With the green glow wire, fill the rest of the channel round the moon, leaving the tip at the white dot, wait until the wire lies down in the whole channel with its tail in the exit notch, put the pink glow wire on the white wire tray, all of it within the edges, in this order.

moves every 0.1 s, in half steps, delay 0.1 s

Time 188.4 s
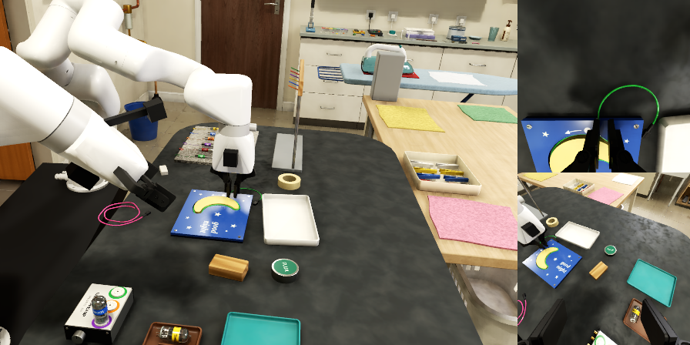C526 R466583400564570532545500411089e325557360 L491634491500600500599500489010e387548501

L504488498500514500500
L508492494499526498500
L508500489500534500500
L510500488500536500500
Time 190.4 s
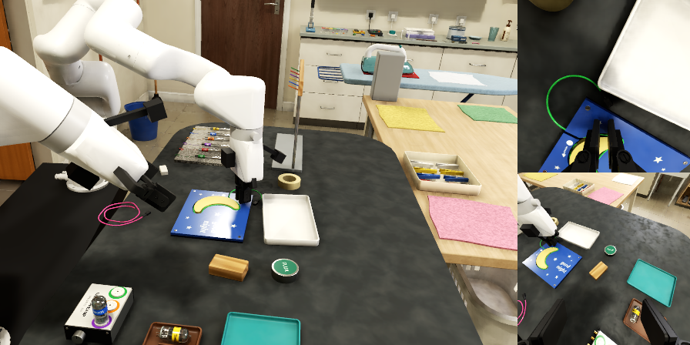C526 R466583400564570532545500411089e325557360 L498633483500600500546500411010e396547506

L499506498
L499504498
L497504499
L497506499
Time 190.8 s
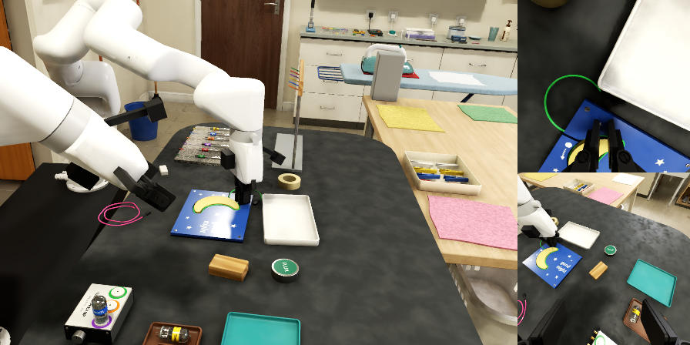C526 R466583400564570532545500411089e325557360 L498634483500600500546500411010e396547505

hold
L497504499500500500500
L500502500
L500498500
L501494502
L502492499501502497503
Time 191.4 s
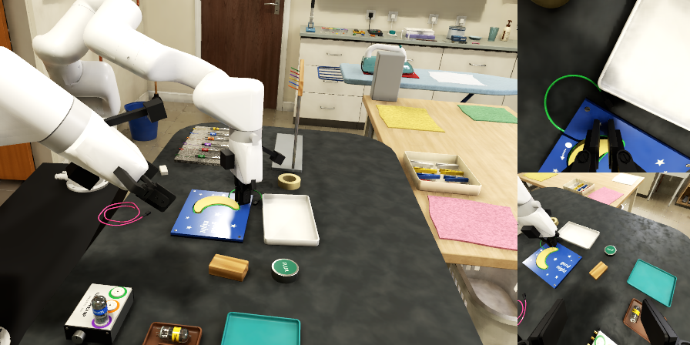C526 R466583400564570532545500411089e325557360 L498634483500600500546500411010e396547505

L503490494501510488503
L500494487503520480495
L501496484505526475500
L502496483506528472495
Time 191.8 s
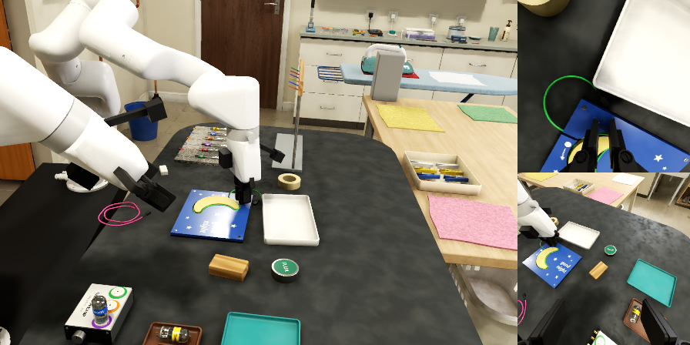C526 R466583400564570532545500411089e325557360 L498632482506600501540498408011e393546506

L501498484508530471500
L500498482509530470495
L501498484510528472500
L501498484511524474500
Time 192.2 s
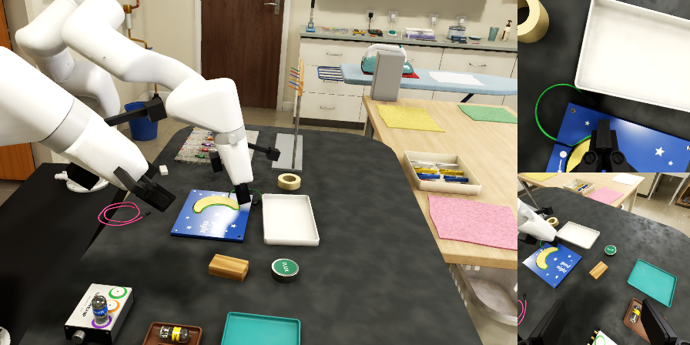C526 R466583400563570532545500411089e325557360 L498632478528596502518497402000e383544505

L502500490507516483500
L499506494
L501508502
L498508501
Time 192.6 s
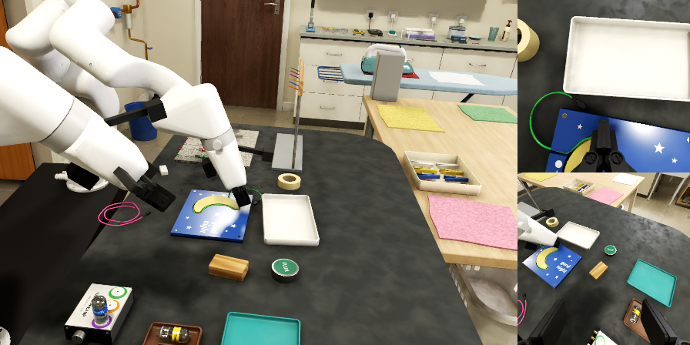C526 R466583400564570532545500411089e325557360 L498632476537593503508500400000e381544505

L497508499
L500506500
hold
hold
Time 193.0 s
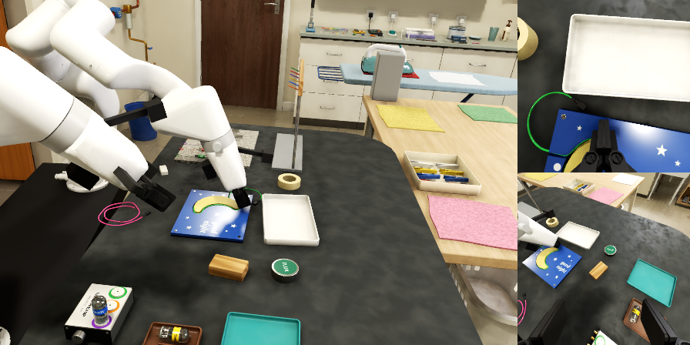C526 R466583400564570532545500411089e325557360 L498633476537593503508500400000e381544504

L500500500
L500496500
L502490499
L500484500500500500518
L491482500501504506500
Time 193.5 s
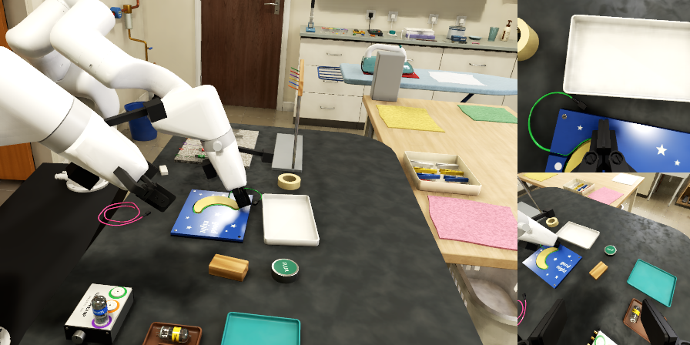C526 R466583400564570532545500411089e325557360 L498631476537593503508500400000e381544505

L481486503502508512535
L477486503501512515500
L474488502500512518520
L474486502499512519500
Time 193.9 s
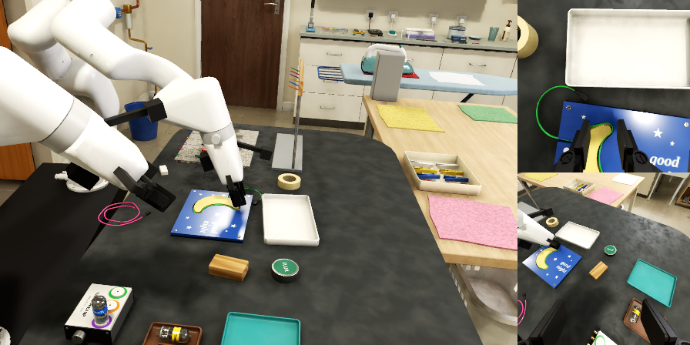C526 R466583400564570532545500411089e325557360 L495629477530595502502501400038e381542508

L474486502499512521528e515482528
L473488505501512520500e514484527
L475488504499510516500
L483492502499506512500
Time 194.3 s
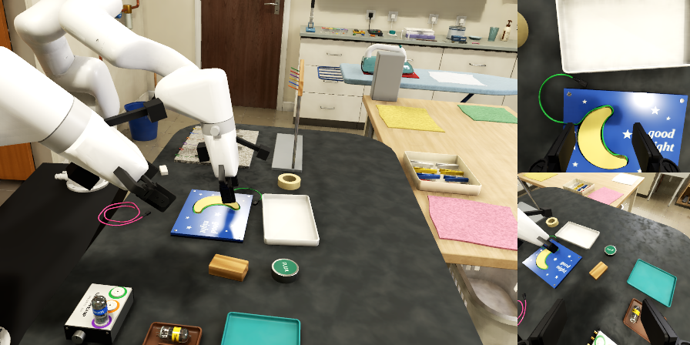C526 R466583400564570532545500411089e325557360 L489626478516599499493501400071e383537514

hold
hold
hold
hold
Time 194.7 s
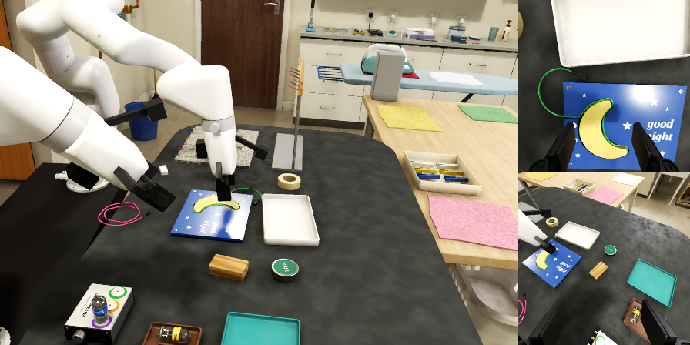C526 R466583400564570532545500411089e325557360 L488626478514599499493500400071e384537515

L467496506498506488509
L431492511496512475518
L404498514496516471500e401460583
L409504516497516472500e386488550
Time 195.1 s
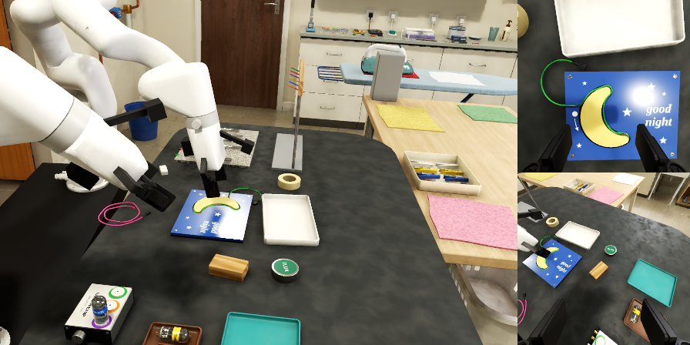C526 R466583400563570532545500411089e325557360 L478624479526596495486499401089e373531526

L419500513499514476500e390506526
L455494510499506485500
L485498506
L498500501500500500500
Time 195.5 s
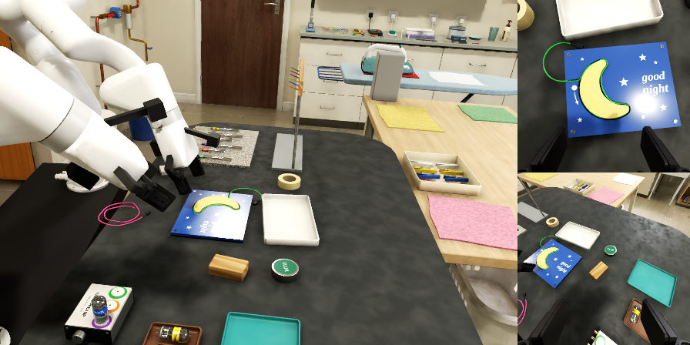C526 R466583400563570532545500411089e326557360 L468624481537593492481500402089e358532529

hold
hold
L508504498506512503496
L512506494512526505491
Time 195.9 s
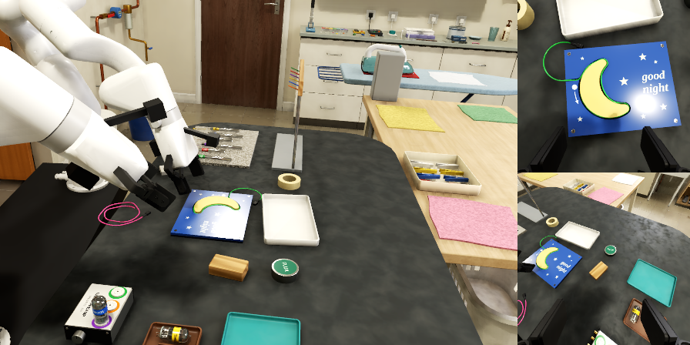C526 R466583400564570532545500411089e325558360 L467624481536593493480500402089e358532529

L518508491515532508500
L515508490514534509496
L517506489512534510500
L516508492512534510496
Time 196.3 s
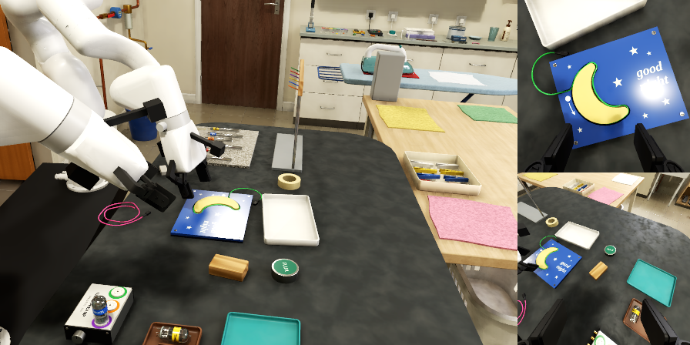C526 R466583400564570532545500411089e325557360 L470626479530595494459508409076e367530531

L515508490511534508500
L517506489511534508496
L518504491509534509500
L517504489509536509496
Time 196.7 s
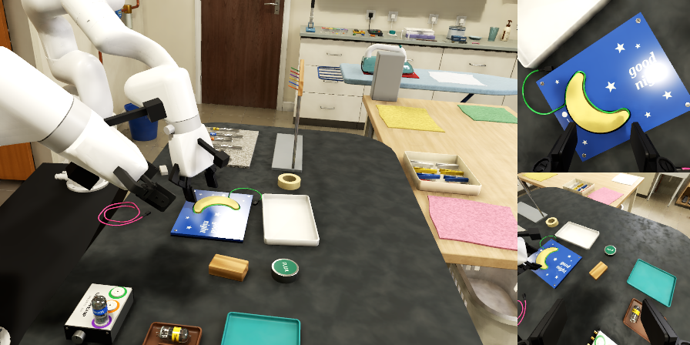C526 R466583400564570531545500411089e325558360 L474627477522598496436511424068e380529534

L516506492509536509500
L518508491509536509495
L516508492507534510500
L515508490506534511496
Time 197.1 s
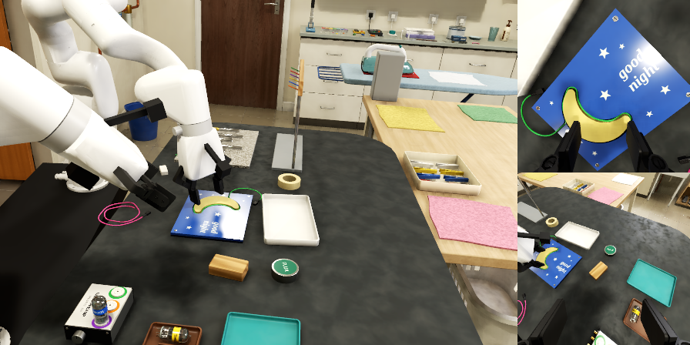C526 R466583400564570531545500411089e325557360 L477629476516599498420511440059e381531528

L516508492505534509500
L515508490505536509496
L515508490506536511500
L518506491504536512496
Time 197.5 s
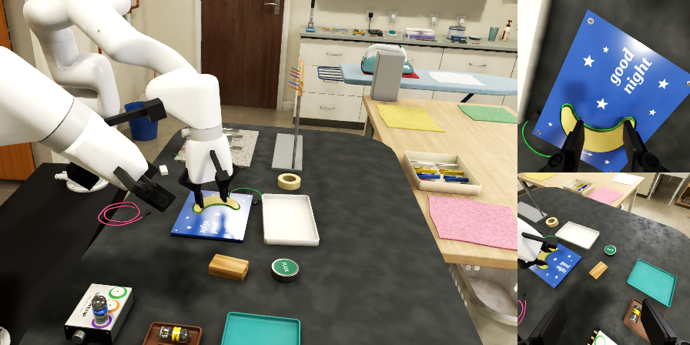C526 R466583400564570531545500411089e325557360 L480630474508600499408507462050e385534521

L516506492503534510500
L514508493503532510500
L510508493501522506500
L505512497
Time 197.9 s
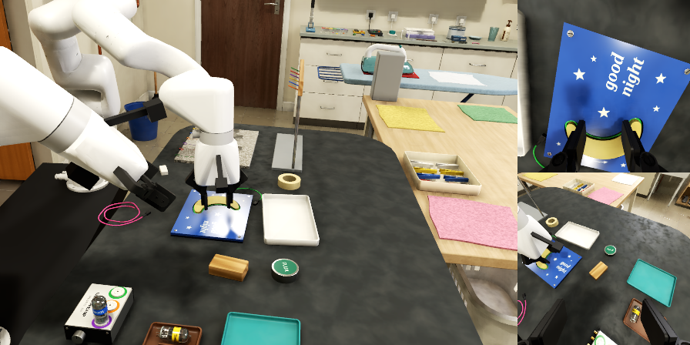C526 R466583400564570532545500411089e325557360 L483632472501600500401501484046e390537516

L501512502
L501510502500498500500
L497508504500494500500
L498504505500490500500
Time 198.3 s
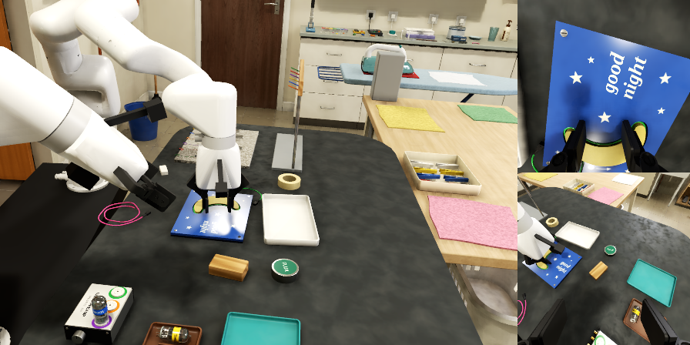C526 R466583400564570532545500411089e325557360 L483634472500600500401500484046e391539515

L498504505500490500500
L499504503
hold
L498504501500502500500
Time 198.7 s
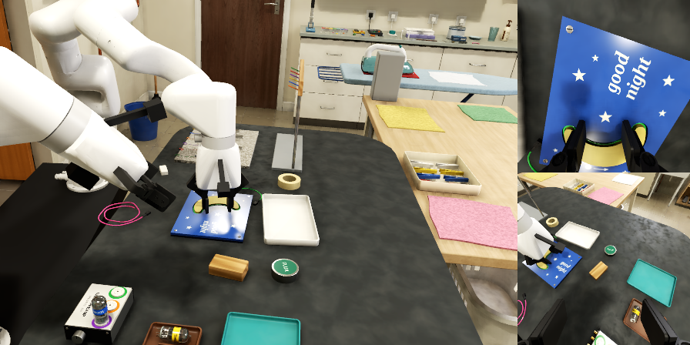C526 R466583400564570532545500411089e325557360 L483634472501600500402501480046e391539515

L500500500500506500500
L501498497500508500500
L501492497501510502500
L503488496500510500482
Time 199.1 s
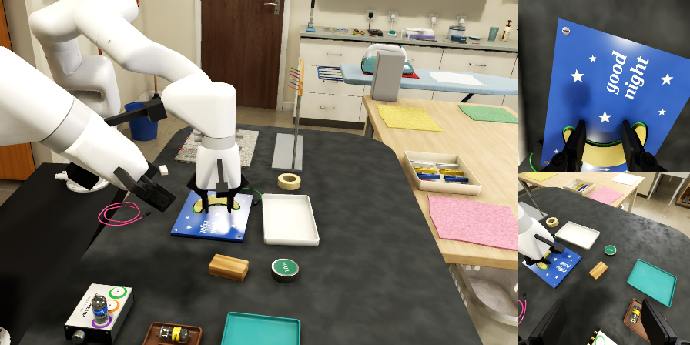C526 R466583400564570532545500411089e325557360 L483634472501600500401501484046e391538515

L502490504500508500500
L500496509500508500467e505492513
L499498516500508500500
L501498515500508500500
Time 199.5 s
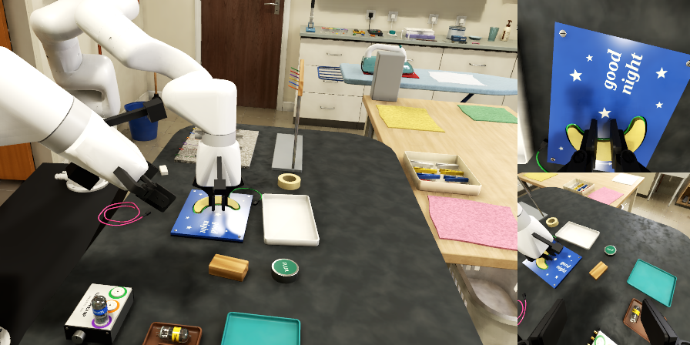C526 R466583400564570532545500411089e325557360 L483632473501600500401501490011e391538516

L498502510
L499506503
L500508500
L500508500
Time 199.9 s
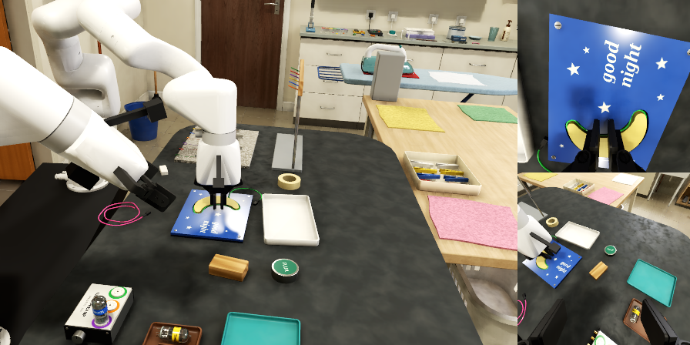C526 R466583400564570532545500411089e325557360 L483633475501600500400501493010e391537518

L501506502
L499504503
L499504503
L500506504
hold
